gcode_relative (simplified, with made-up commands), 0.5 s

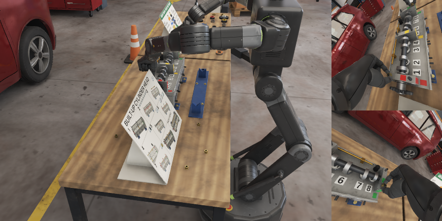R 450 -297 190, 1 1 -100, 98 -20 1, 1, tips 15 36 124, 17 58 125, 6 45 63, -10 42 56, -22 41 51. L 516 92 190, 0 0 -100, -58 81 0, 1, tips 16 -35 125, 16 -58 125, 6 -46 63, -10 -43 56, -22 -41 51. Base. Camera 200 1379 860, 16 -82 -55, -98 -18 -1

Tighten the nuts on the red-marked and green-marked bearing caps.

T1 G91 G1 X-0.2 Y0.2 Z-0.8 A0.0 B0.0 C-44.7 S0.0
T2 G91 G1 X-0.2 Y0.1 Z-0.5 A0.2 B0.2 C-42.7 S0.0
